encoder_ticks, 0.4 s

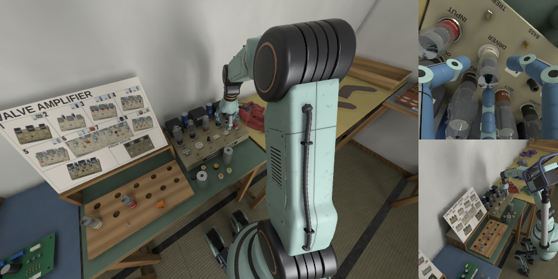R joints 23 19 95 5 56 -121, 451 -188 128, 1 0 -100, -10 99 0, 51, tips 0 -33 147, 29 17 147, -29 17 147. Torso joints 184. Base. Camera 43 170 629, 55 -34 -77, -52 -85 0
2304,2262,3128,2104,2686,672,51,0,-33,147,29,17,147,-29,17,147,184,0,0,2048

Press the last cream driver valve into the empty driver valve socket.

2296,2226,3111,2099,2737,687,51,0,-33,147,29,17,147,-29,17,147,184,0,0,2048
